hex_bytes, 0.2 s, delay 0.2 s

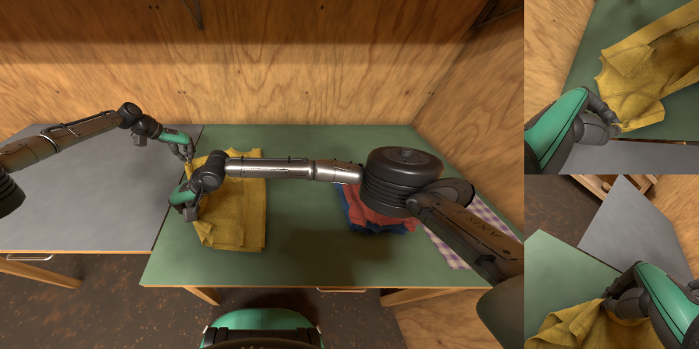R -205 458 261, -1 100 -1, -99 0 16, 0, tips 16 41 125, 23 50 126, 4 48 126, -12 46 122, -27 49 109. L -282 448 489, 0 100 0, -89 0 -45, 0, tips 16 -39 125, 20 -52 126, 8 -51 127, -13 -47 122, -28 -49 110. Base. Head 0 40. Camera 1293, 0 74 68, 100 0 0

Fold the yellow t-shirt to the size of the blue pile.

8237D47927D78057FEFFF8008008008008008008008008008008008008008008008287A97517CD7EA7FEFFF800800800800800800800800800800800800800800800800800800800800
